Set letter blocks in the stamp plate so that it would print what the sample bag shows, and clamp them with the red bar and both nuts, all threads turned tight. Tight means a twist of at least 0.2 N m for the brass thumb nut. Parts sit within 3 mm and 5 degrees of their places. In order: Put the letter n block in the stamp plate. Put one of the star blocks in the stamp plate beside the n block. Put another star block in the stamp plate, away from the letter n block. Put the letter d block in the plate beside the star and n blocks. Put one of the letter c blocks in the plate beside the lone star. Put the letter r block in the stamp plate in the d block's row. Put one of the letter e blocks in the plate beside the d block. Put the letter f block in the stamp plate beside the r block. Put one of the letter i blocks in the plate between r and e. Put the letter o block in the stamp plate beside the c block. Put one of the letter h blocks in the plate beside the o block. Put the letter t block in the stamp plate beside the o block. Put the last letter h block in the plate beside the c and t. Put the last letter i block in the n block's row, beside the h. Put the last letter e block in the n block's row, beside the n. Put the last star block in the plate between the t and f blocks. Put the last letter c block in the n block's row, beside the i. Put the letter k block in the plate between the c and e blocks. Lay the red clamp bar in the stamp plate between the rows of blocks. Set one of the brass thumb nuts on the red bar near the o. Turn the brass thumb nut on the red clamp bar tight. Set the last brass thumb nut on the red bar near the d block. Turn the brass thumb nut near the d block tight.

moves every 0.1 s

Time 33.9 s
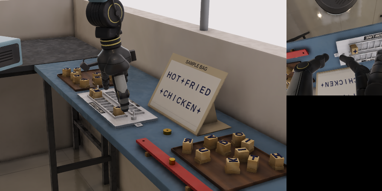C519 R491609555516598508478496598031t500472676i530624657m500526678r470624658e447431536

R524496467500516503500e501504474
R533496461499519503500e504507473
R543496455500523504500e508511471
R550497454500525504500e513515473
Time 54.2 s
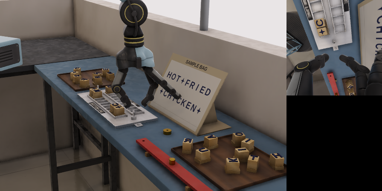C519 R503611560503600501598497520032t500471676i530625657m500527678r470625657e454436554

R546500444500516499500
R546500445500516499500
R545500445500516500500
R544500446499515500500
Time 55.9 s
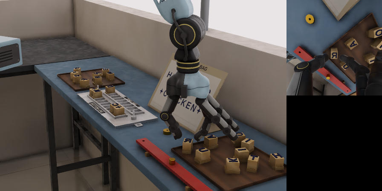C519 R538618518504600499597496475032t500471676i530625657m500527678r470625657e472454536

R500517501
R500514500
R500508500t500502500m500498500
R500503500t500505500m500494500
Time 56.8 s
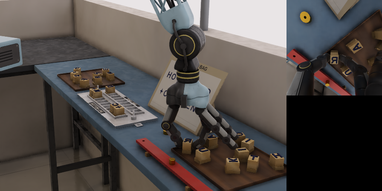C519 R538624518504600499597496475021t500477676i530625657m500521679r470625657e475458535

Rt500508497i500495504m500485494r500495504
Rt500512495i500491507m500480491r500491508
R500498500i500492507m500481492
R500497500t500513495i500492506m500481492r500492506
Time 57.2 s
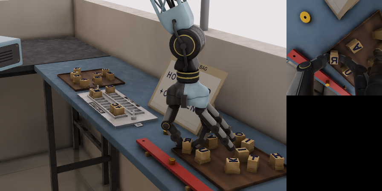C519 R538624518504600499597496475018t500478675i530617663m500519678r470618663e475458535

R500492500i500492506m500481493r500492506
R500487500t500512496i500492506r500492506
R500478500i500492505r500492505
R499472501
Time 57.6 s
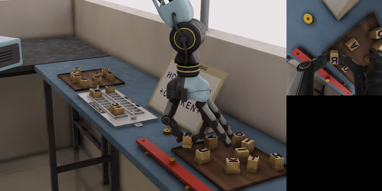C519 R538620518504600499597496475018t500478675i530610669m500519678r470611668e472454536

R497471505500502500500i500497502r500498501
R494476511500504500500i500496502r500496502
R488482522500507501500i500495502r500495503
R482488533500509501500i500498501
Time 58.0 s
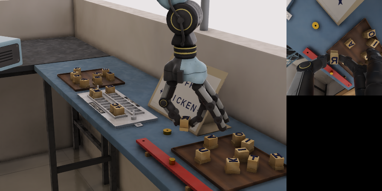C519 R535608523504600499595496469018t500478675i530602673m500519678r470604672e465446541

R475494547500511500500i500497502r500496502
R470498556500513500500i500495502
R467500560500513501500i500497502
R468500560500513501500r500498501
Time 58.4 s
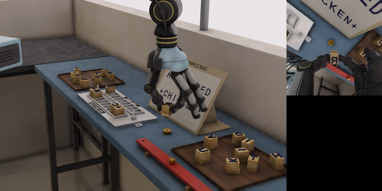C519 R523607546504600499588496452018t500478675i530598675m500519678r470599675e458440557

R469500558500513501500i500498500r500497501e482492539
R470500556500512500500i500500499e481492535
R470500555500512500500e481493531
R470500555500512501500i500498501r500498501e483494524
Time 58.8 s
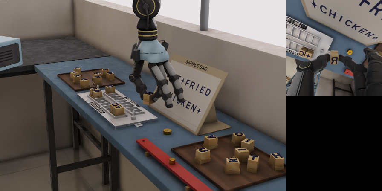C519 R509607570504600498577496436018t500478675i530598675m500519678r470596676e450437573

R470499556500511501500e484494518
R469499558500512501500e485495516
R467500560500513500500e486496517
R468500560500513500500e487497517
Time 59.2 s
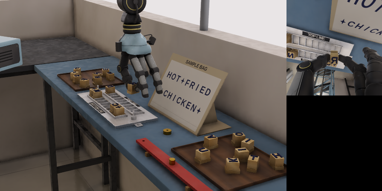C519 R496607595503600497564496423018t500478675i530595676m500519678r470595676e443435581

R471502553501513500500e489500520
R476505544501512501500e490503524
R483509532501509501500e495507522
R489514520500506500500e501510518
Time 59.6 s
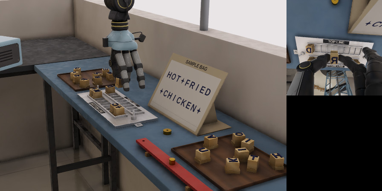C519 R485609614502600497550496414018t500478675i530595676m500519678r470595677e438436592

R495519509
R498521504501501500500
R500519501
R500513499
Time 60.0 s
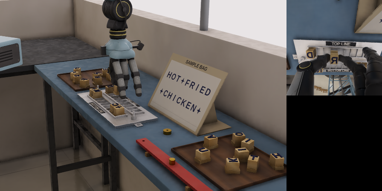C519 R484617617502600497548496412018t500478675i530595676m500519678r470595677e443442597

R500507500
R500502500
hold
hold
hold
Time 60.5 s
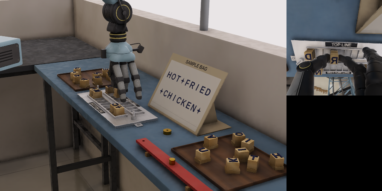C519 R484619617502600497548497412018t500478675i530595676m500519678r470595677e444443597

R499503499
R499506499
R500507500
R500506500
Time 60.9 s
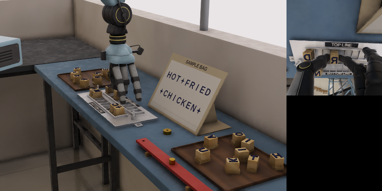C519 R483621617502600497548497412018t500478675i530595676m500519678r470595677e445444598

R500506500
R500505500
R500504500
hold
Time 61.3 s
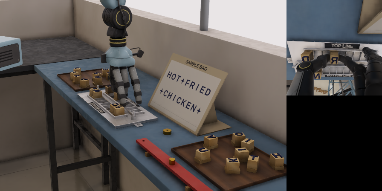C519 R484623617502600497548497412018t500478675i530595676m500519678r470595677e446446599

R500501500
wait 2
R500500500t500506498m500490497
Rt500499500m500499500
Rm500501500
Rt500499500
Rm500501500
Rt500499500
R500499499t500496500m500503500
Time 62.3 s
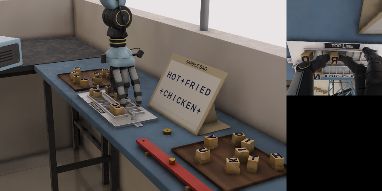C519 R484623617502600497548497412022t500476676i530595676m500522678r470595677e446446599

hold
R500496500i500502499r500502499
R500493500t500499500i500516492m500502500r500516491
R500485500i500520488r500519489
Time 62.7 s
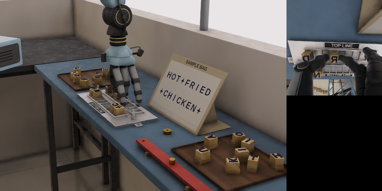C519 R484622617502600497548497412028t500472676i530596676m500524678r470596676e446445598

R500478501t500499500i500521486m500502500r500519488
R498478506500497500500t500496500i500514489m500505500r500516489
R496481513499493500500i500511491r500512491
R494487526499486500500i500507494
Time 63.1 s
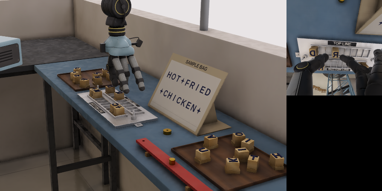C519 R483614618502600497550497414033t500471676i530619662m500527678r470619662e439439596

R491491539500481500500r500503497
R487496553500477500500e493504516
R484499564500475500500
R482501569500474500500r500504496
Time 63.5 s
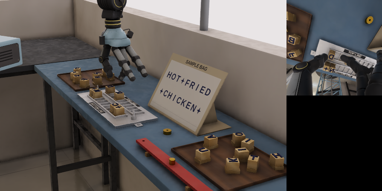C519 R478610640503600497577496436038t500469676i530624657m500530678r470621660e435440603

R482501570500474500500
R483500569500474500500r500505496
R483500569501474501500r500505496
R482500569501474501500r500503497
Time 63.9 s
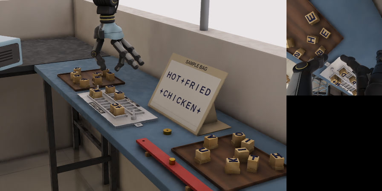C519 R470610671504600498596496471038t500468676i530624657m500530678r470624657e432447615

R483500567501474500500i500501500e501521522
R485502558501476500500e503520519
R489504545501479500500e505519516
R493506530501484500500r500504497
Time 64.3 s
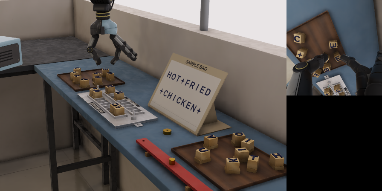C519 R463611695504600499600496507038t500468676i530625657m500530678r470622659e433456624

R495509518501490500500
R498510508r500502498
R500511502501499500500
R501507499
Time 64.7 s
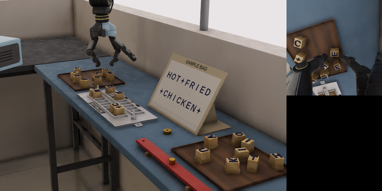C519 R462616701504600500599496516038t500468676i530625657m500530678r470625657e434460627

R500503499
hold
hold
hold
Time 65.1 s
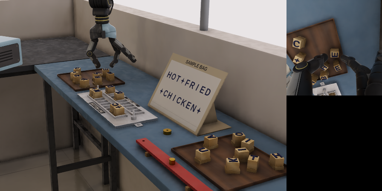C519 R462616700504600500599496516038t500468676i530625657m500530678r470625657e434461628

R502504499
R502509499
R502515499
R501517500
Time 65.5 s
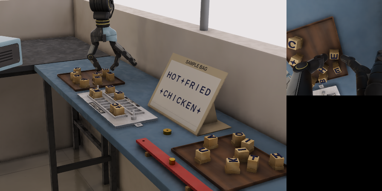C519 R462621700504600500599496516038t500468676i530625657m500530678r470625657e435463629

R500513500
R500507500t500501500m500497500
R500503499t500505500m500494500
Rt500508500
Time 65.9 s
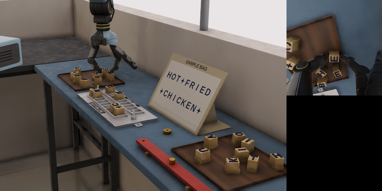C519 R462624700504600500599496516032t500470676i530625657m500526678r470625657e436465631

Rt500505500m500494500
Rt500505500m500494499
Rt500502499m500495498
Rt500507498i500497503m500488496r500495504
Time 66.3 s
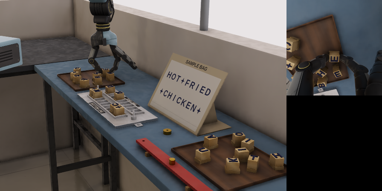C519 R462624700504600501599496516026t500474676i530625657m500523678r470625657e436465631

Rt500511496i500493506m500482493r500493506
Rt500512496i500492506m500481493r500493506
R499499500t500513496i500492506m500481493r500492506
R499497500i500492506r500492506
